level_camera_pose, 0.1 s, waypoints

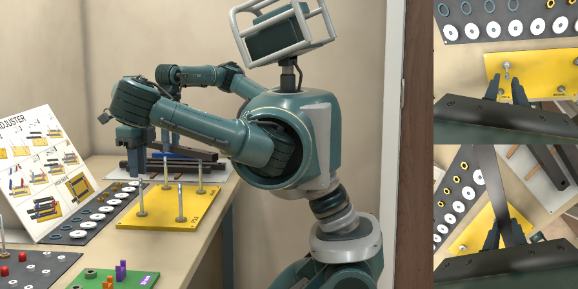R -142 380 1755, 0 100 1, 69 -1 73, 25. L -206 386 1498, 0 100 0, 45 0 89, 25. Base. Camera 516, 0 21 98, 100 2 0
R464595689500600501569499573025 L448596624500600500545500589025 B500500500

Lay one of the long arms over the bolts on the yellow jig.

R467594680500600500579500561012 L441595620500600500546500589051 B501500500
